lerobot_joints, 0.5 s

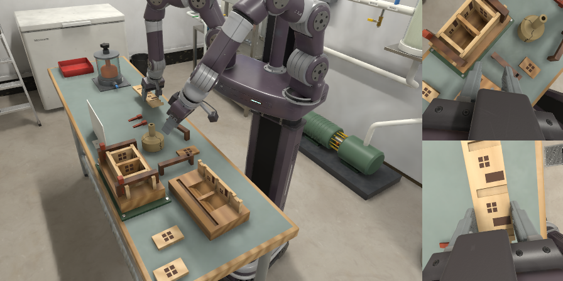R joints 60 29 50 101 42 -26 0, 177 -522 64, -9 -42 -90, -98 21 0, 59. L joints -19 14 39 91 58 29 -105, 449 -43 236, 16 -49 -86, -96 -29 -2, 36. Torso joints 830. Base. Camera 982 615 782, -60 -55 -58, -69 72 3
{"right_j1.pos": 60.1, "right_j2.pos": 29.2, "right_j3.pos": 50.3, "right_j4.pos": 100.8, "right_j5.pos": 41.7, "right_j6.pos": -26.1, "right_j7.pos": 0.4, "right_grip.pos": 63, "left_j1.pos": -18.9, "left_j2.pos": 13.6, "left_j3.pos": 39.1, "left_j4.pos": 91.2, "left_j5.pos": 58.4, "left_j6.pos": 28.9, "left_j7.pos": -105.3, "left_grip.pos": 39, "t1.pos": 830.2, "forward.pos": 0.0, "left.pos": 0.0, "turn_left.pos": 0.0}

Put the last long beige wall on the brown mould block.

{"right_j1.pos": 51.6, "right_j2.pos": 16.1, "right_j3.pos": 34.4, "right_j4.pos": 118.4, "right_j5.pos": 52.5, "right_j6.pos": -18.4, "right_j7.pos": -17.8, "right_grip.pos": 52, "left_j1.pos": -19.0, "left_j2.pos": 13.5, "left_j3.pos": 39.1, "left_j4.pos": 91.2, "left_j5.pos": 58.5, "left_j6.pos": 28.8, "left_j7.pos": -105.3, "left_grip.pos": 38, "t1.pos": 830.2, "forward.pos": 0.1, "left.pos": 0.0, "turn_left.pos": 0.0}
